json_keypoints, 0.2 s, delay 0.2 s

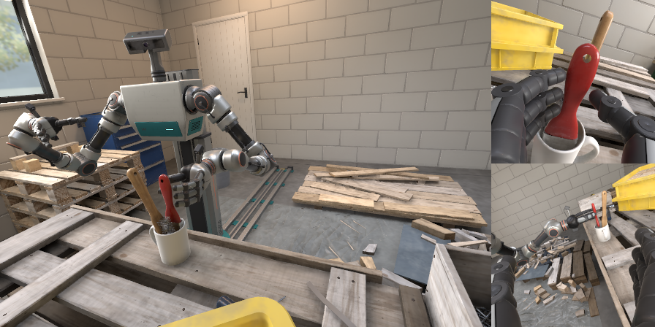R 476 -102 314, 6 100 -7, 96 -8 -28, 126, tips 0 -75 145, 23 74 147, 0 74 147, -23 74 147. L 583 437 175, 100 2 -1, 2 -98 19, 29, tips 0 27 144, 23 -17 147, 0 -19 146, -23 -21 146. Camera 1016 843 434, -86 -39 -33, -38 92 -8
{"right": {"points": [468.3, -221.7, 322.3, 405.9, -96.4, 334.8, 545.5, -107.9, 293.2], "thumb": [0.0, -75.3, 145.1], "index": [23.0, 73.6, 146.7], "middle": [0.0, 73.6, 146.7], "ring": [-23.0, 73.6, 146.7]}, "left": {"points": [462.9, 434.6, 175.8, 583.4, 413.4, 179.5, 582.3, 461.0, 170.2], "thumb": [0.0, 27.3, 144.2], "index": [23.0, -16.8, 146.9], "middle": [0.0, -19.0, 146.4], "ring": [-23.0, -21.0, 146.3]}}

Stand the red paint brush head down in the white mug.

{"right": {"points": [467.6, -221.7, 322.6, 405.2, -96.5, 335.0, 544.8, -108.0, 293.5]}, "left": {"points": [407.0, 436.5, 210.0, 528.0, 396.8, 202.4, 524.0, 481.6, 186.6], "thumb": [0.0, 43.6, 145.4], "index": [23.0, -39.8, 147.0], "middle": [0.0, -40.2, 146.5], "ring": [-23.0, -39.1, 146.3]}}
